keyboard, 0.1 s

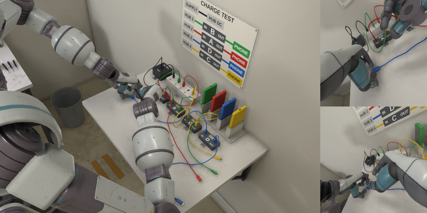R -89 957 1000, -53 54 65, 80 6 60, 14, tips 22 34 153, 23 82 155, 8 54 93. L -157 1075 1094, -1 100 0, -80 -1 -60, 10, tips 24 -37 133, 26 -80 136, 8 -54 93. Base. Camera 1882, 0 73 69, 100 0 0

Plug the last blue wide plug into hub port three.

L> f1
